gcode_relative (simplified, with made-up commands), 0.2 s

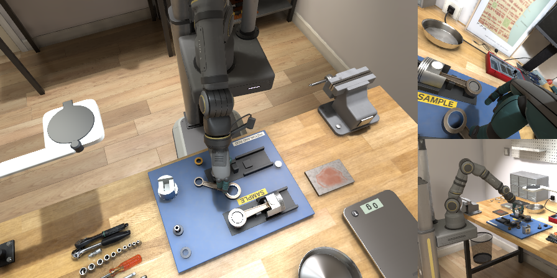R 509 -81 104, 3 11 -99, 94 -33 0, 27, tips 13 13 104, 13 68 105, 6 37 62. Base. Camera 764 -169 766, -50 10 -86, 23 97 -3

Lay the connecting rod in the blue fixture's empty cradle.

G91 G1 X-4.5 Y-8.0 Z-7.4 A0.3 B-0.5 C-4.7 S21.2
M100 (thumb) 0.0 -3.4 0.0
M100 (index) 0.0 2.1 -0.3
